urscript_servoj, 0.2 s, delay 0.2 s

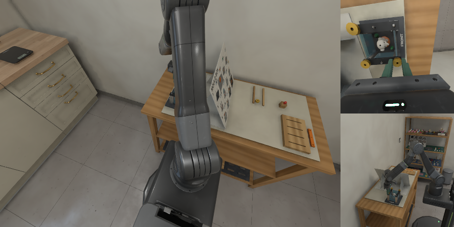R joints -32 44 86 0 50 -147, 525 216 128, 0 0 -100, 2 100 0, 23. Torso joints 498. Base. Camera -102 27 728, 53 20 -82, 35 -94 0
servoj([-0.5602, 0.7726, 1.4964, 0.0037, 0.8733, -2.5618])
rq_move(201)
set_torso([0.498])
set_base([0.000, 0.000, 0.0000])

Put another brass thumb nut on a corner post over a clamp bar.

servoj([-0.5620, 0.7727, 1.4994, 0.0016, 0.8668, -2.0445])
rq_move(254)
set_base([0.000, 0.000, -0.0001])
